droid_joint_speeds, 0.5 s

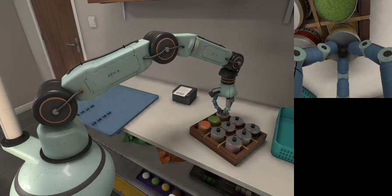R joints 41 62 47 3 65 -64, 509 -458 91, 1 -2 -100, 93 38 0, 18, tips 0 -18 145, 15 9 145, -14 8 145. Torso joints 307. Base. Camera -316 -475 605, 77 41 -49, 44 -90 -6

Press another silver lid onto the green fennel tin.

[0.00, -0.05, 0.00, 0.00, 0.06, 0.00, 0.78, 0.000, -0.003, 0.001, 0.004, 0.002, 0.001, -0.005, 0.005, 0.002, 0.000, 0.000, 0.000, 0.000]
